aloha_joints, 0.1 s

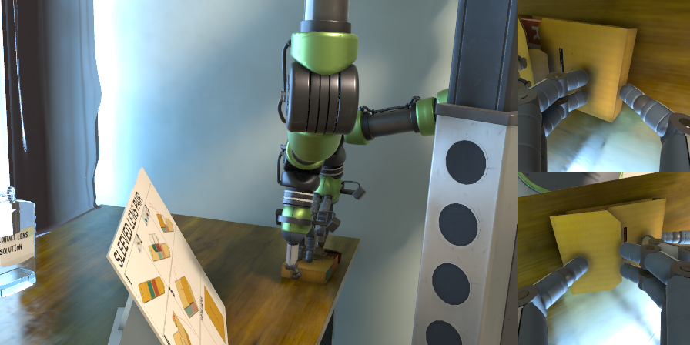R joints -25 -12 87 -13 -75 -89, 315 -69 805, -21 41 -89, -40 79 46, 31, tips 0 -24 145, 12 24 146, -12 23 147. L joints -43 -14 84 -6 -87 -18, 279 24 782, 18 -35 -92, -42 82 -39, 31, tips 0 25 145, 12 -24 146, -12 -24 147. Torso joints 795. Base. Camera -575 942 1272, 71 -66 -23, -67 -74 4
[-0.755, -0.239, 1.472, -0.099, -1.512, -0.321, 0.25, 0.000, 0.025, 0.145, 0.012, -0.024, 0.146, -0.012, -0.024, 0.147, -0.429, -0.210, 1.514, -0.227, -1.301, -1.556, 0.24, 0.000, -0.024, 0.145, 0.012, 0.024, 0.146, -0.012, 0.023, 0.147, 0.795, 0.000, 0.000, 0.000]

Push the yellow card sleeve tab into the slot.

[-0.755, -0.231, 1.454, -0.099, -1.514, -0.321, 0.13, 0.000, 0.023, 0.145, 0.012, -0.020, 0.147, -0.012, -0.021, 0.147, -0.260, -0.182, 1.455, -0.045, -1.266, -1.772, 0.24, 0.000, -0.024, 0.146, 0.012, 0.023, 0.146, -0.012, 0.023, 0.147, 0.795, 0.000, 0.000, 0.000]
